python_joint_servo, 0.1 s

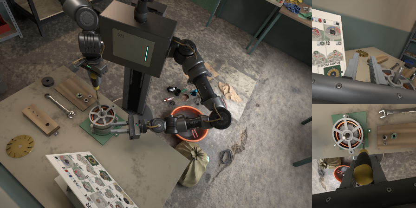R joints 146 12 -117 128 -45 35 39, 364 -93 306, -1 0 -100, -21 -98 0, 29. L joints 72 47 -110 120 27 -3 -117, 510 57 196, 43 -90 1, -90 -43 0, 24. Torso joints 725. Base. Camera 858 215 973, -58 -1 -81, -27 95 18
right.servo_j([2.548, 0.214, -2.048, 2.237, -0.781, 0.619, 0.680])
right.gripper.move(0.029)
left.servo_j([1.250, 0.828, -1.925, 2.089, 0.463, -0.056, -2.048])
left.gripper.move(0.024)
torso.move(0.725)
base.move(0.000, 0.000, 0.000)

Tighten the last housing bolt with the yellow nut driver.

right.servo_j([2.557, 0.206, -2.060, 2.234, -0.769, 0.621, 0.140])
right.gripper.move(0.000)
